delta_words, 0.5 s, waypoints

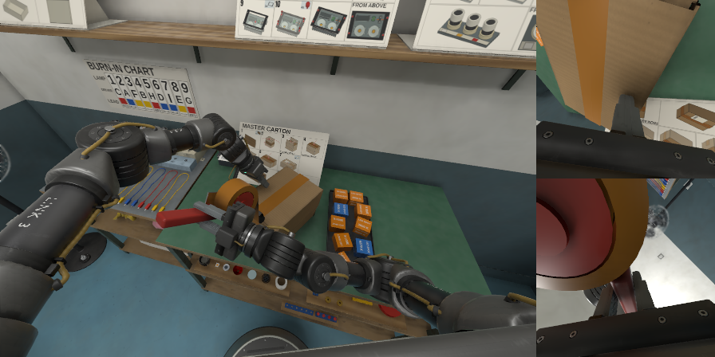R -157 375 249, -90 -8 43, -32 81 -50, 22. L -10 551 493, 50 87 3, -65 35 68, 0. Base. Head -5 47. Camera 759, 0 73 69, 100 0 0

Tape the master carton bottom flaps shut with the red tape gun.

R right 135 up 5 away 38 tipnear 2 ccw 6 tipright 13 close 22 L down 5 near 1 tipleft 1 B500500500 E499500
